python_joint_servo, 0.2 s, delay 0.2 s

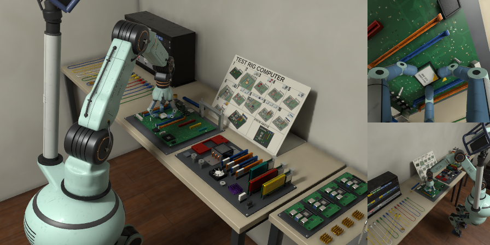R joints -31 27 96 -5 50 -84, 412 266 16, -6 0 -100, -47 88 3, 45, tips 0 -33 133, 24 14 131, -26 16 133. Torso joints 156. Base. Camera -385 -991 891, 50 69 -52, 81 -59 0
arm.servo_j([-0.542, 0.472, 1.672, -0.094, 0.879, -1.463])
arm.gripper.move(0.045)
arm.move_thumb(0.000, -0.033, 0.133)
arm.move_index(0.024, 0.014, 0.131)
arm.move_middle(-0.026, 0.016, 0.133)
torso.move(0.156)
base.move(0.000, 0.000, 0.000)

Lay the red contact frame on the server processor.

arm.servo_j([-0.541, 0.413, 1.694, -0.111, 0.892, -1.457])
arm.gripper.move(0.049)
arm.move_index(0.027, 0.016, 0.132)
arm.move_middle(-0.029, 0.016, 0.133)
